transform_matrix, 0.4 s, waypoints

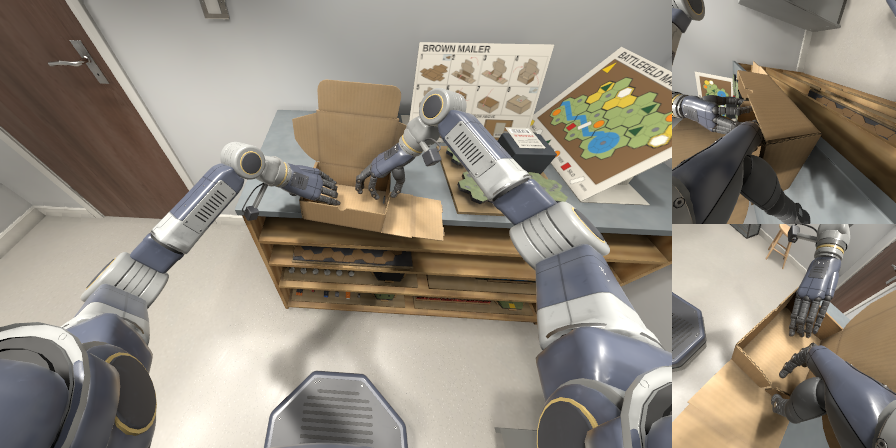R 587 -106 904, -1 -20 -98, 6 98 -20, 50, tips 17 33 124, 20 76 126, 5 121 116, -13 117 115, -28 114 95. L 598 104 881, 64 -1 -77, 17 98 13, 96, tips 15 15 122, 22 -127 113, 4 -109 124, -13 -107 120, -27 -103 103. Base. Head 3 51. Camera 110 5 1365, 62 4 -78, 6 -100 0
right matrix: -0.998 0.059 -0.012 0.587 0.060 0.978 -0.200 -0.106 0.000 -0.201 -0.980 0.904; gripper: 0.050; thumb: 0.017 0.033 0.124; index: 0.020 0.076 0.126; middle: 0.005 0.121 0.116; ring: -0.013 0.117 0.115; little: -0.028 0.114 0.095
left matrix: -0.751 0.169 0.638 0.598 0.215 0.977 -0.005 0.104 -0.624 0.133 -0.770 0.881; gripper: 0.096; thumb: 0.015 0.015 0.122; index: 0.022 -0.127 0.113; middle: 0.004 -0.109 0.124; ring: -0.013 -0.107 0.120; little: -0.027 -0.103 0.103
base: 0.000 0.000 0.000
head: 0.060 0.898

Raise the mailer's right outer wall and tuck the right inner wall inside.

right matrix: -0.984 0.176 -0.016 0.562 0.177 0.981 -0.084 -0.111 0.000 -0.085 -0.996 0.961; gripper: 0.096; thumb: 0.016 -0.025 0.115; index: 0.021 0.122 0.113; middle: 0.005 0.130 0.109; ring: -0.013 0.131 0.105; little: -0.030 0.125 0.083
left matrix: -0.831 0.172 0.529 0.599 0.173 0.984 -0.048 0.099 -0.529 0.052 -0.847 0.886; thumb: 0.015 0.015 0.121; index: 0.021 -0.110 0.123; middle: 0.004 -0.109 0.123; ring: -0.013 -0.109 0.120; little: -0.028 -0.108 0.100
